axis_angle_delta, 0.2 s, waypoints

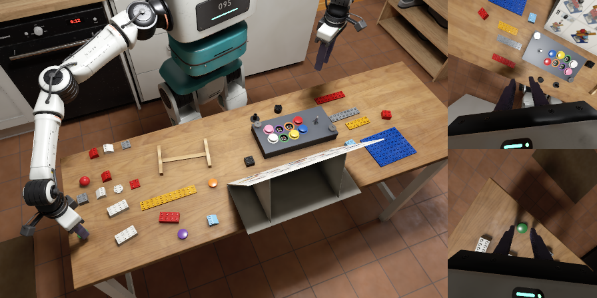R 363 -705 42, 0 0 -100, -95 -31 0, 43. L 380 250 232, 0 0 -100, 30 -95 0, 37. Base. Camera 928 -543 1046, -46 31 -83, 57 82 -1

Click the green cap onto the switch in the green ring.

right position: 0.1 0.0 -1.5; rotation: 0.73 0.69 0.02 0.2
left position: 0.0 -0.1 0.0; rotation: -0.10 0.42 0.90 0.4
base: 0.0 0.0 0.0
